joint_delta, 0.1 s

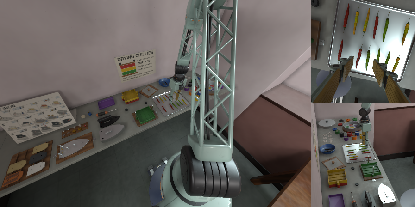R joints 30 43 123 4 15 -39, 579 -308 105, 0 2 -100, 8 -100 -2, 63. Torso joints 252. Base. Head -28 49. Camera 49 173 839, 58 -31 -75, -47 -88 0

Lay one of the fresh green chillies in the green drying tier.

R509535497465461525465 B500500500 E501499
